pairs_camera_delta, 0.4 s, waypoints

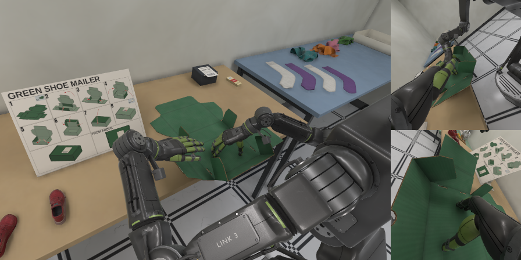R 137 102 1001, -14 74 66, -98 -2 -19, 96, tips 15 -12 123, 21 104 125, 4 106 125, -13 107 122, -28 103 103. L -56 121 761, 8 64 76, -79 50 -34, 30, tips 55 -104 74, 26 -143 97, 4 -156 99, -18 -144 97, -40 -125 83. Base. Camera 1516, 12 -74 -66

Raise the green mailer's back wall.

R: position x=+3 y=+9 z=+7 rotation rx=-0.3 ry=+1.4 rz=-2.1 thumb thumb_x=+0 thumb_y=+0 thumb_z=+1 index index_x=+0 index_y=+2 index_z=+0 middle middle_x=+1 middle_y=-5 middle_z=+2 ring ring_x=+0 ring_y=+0 ring_z=+0 little little_x=+0 little_y=+1 little_z=+0 | L: position x=+30 y=-66 z=+27 rotation rx=-5.7 ry=-5.6 rz=+5.3 grip=-1 thumb thumb_x=+0 thumb_y=+0 thumb_z=+0 index index_x=+0 index_y=+1 index_z=+1 middle middle_x=+0 middle_y=+2 middle_z=+2 ring ring_x=-1 ring_y=-1 ring_z=+0 little little_x=+0 little_y=-1 little_z=-1 | base forward=+0 left=+0 turn_left=+0.0
